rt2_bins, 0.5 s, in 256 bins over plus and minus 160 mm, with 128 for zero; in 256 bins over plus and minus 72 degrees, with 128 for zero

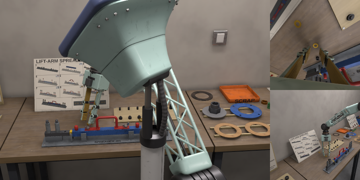R 868 -11 35, -11 35 -93, -96 -29 1, 44. Base. Camera -490 549 869, 77 -48 -42, -53 -85 0

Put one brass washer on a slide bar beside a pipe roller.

0 128 128 117 128 127 129 191 128 128 128
